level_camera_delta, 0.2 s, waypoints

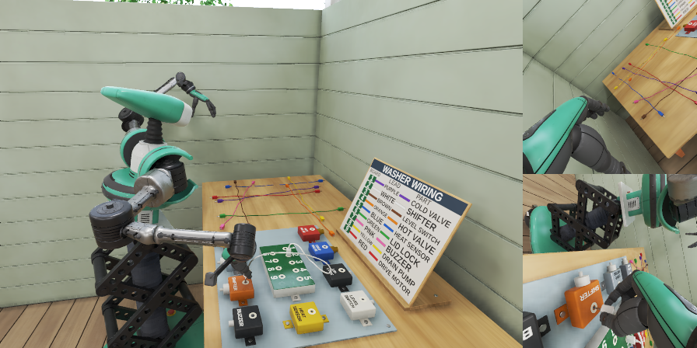R -45 525 706, 37 88 31, -65 1 76, 3, tips 15 34 124, 16 59 125, 6 45 64, -10 43 58, -22 41 52. L -319 213 1647, 0 100 0, -100 0 -1, 96, tips 15 12 123, 21 -106 124, 4 -106 125, -13 -107 122, -28 -104 102. Base. Camera 594, 0 32 95, 100 0 0

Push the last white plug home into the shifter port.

R501505503500500500497t501506499i501494498m500500500r500500500l500500500 L500500500 B500500500
